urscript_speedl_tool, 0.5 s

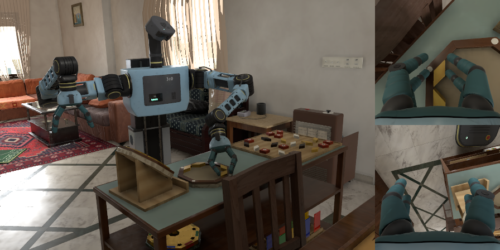R -437 281 1202, 0 100 0, 89 0 46, 112, tips 19 -66 131, 19 66 131, -19 66 131, -19 -66 131. L 124 474 1194, 9 79 -61, -98 18 9, 34, tips 19 25 131, 19 -25 131, -19 -24 131, -19 25 131. Base. Camera 1342, -1 24 97, 100 4 0

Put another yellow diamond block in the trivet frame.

speedl(in_tool([0.000, 0.000, 0.000, 0.00, 0.00, 0.00]), a=5) # right
rq_move(0) # right
set_thumb([0.000, 0.000, 0.000]) # right
set_index([0.000, 0.000, 0.000]) # right
set_middle([0.000, 0.000, 0.000]) # right
set_ring([0.000, 0.000, 0.000]) # right
speedl(in_tool([0.009, -0.003, -0.012, 0.00, 0.00, 0.00]), a=5) # left
rq_move(178) # left
set_thumb([0.000, 0.000, 0.000]) # left
set_index([0.000, 0.000, 0.000]) # left
set_middle([0.000, 0.000, 0.000]) # left
set_ring([0.000, 0.000, 0.000]) # left
set_base([0.000, 0.000, 0.000])
